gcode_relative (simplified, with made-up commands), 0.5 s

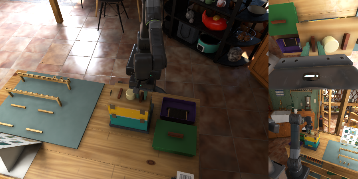R 571 68 1112, 0 0 -100, 0 -100 0, 26. Base. Camera 1162 173 1893, -62 -15 -77, -22 98 -1

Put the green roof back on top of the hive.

G91 G1 X3.5 Y8.0 Z41.7
